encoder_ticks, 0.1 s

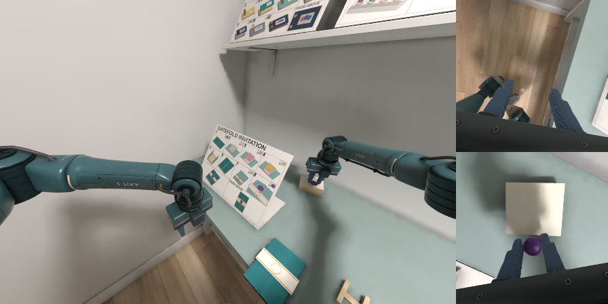R joints 90 37 -109 47 -82 64 22, 647 -387 83, 22 -4 -97, -20 -98 0, 29. L joints 94 32 -101 116 -100 85 -56, 407 109 114, 14 10 -98, 63 -77 1, 56. Torso joints 381. Base. Camera 120 0 534, 87 0 -50, 0 -100 0
3075,2472,811,2586,1118,2778,2296,29,3114,2417,897,3364,910,3019,1405,56,381,0,0,2048

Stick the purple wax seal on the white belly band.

3125,2564,783,2795,1067,2775,2418,24,3114,2417,897,3364,910,3019,1406,56,381,0,0,2048
